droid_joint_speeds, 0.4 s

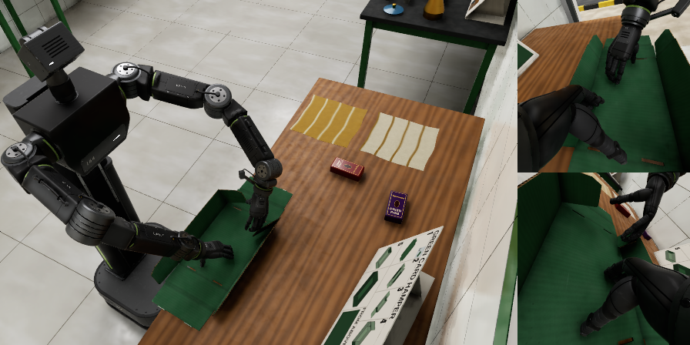R joints 91 12 -145 81 22 -1 83, 527 -28 815, 0 -1 -100, 50 86 -1, 81, tips 13 -10 103, 17 89 104, 3 90 105, -10 90 102, -23 87 86. L joints 77 27 -105 54 125 -60 -35, 556 142 873, -48 0 -88, -51 81 28, 81, tips 12 11 103, 18 -86 105, 3 -89 105, -10 -90 102, -23 -88 86. Torso joints 780. Base. Camera 1102 -529 2075, -38 54 -75, 85 52 -7

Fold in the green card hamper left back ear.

[0.00, 0.00, 0.00, 0.00, 0.00, 0.00, 0.00, 0.00, 0.000, 0.000, 0.000, 0.000, 0.000, 0.000, 0.000, 0.000, 0.000, 0.000, 0.000, 0.000, 0.000, 0.000, 0.000, -0.01, -0.02, 0.01, -0.03, 0.00, -0.01, -0.01, 0.00, 0.000, 0.000, 0.000, 0.000, 0.000, 0.000, 0.000, 0.000, 0.000, 0.000, 0.000, 0.000, 0.000, 0.000, 0.000, 0.000, 0.000, 0.000, 0.000]
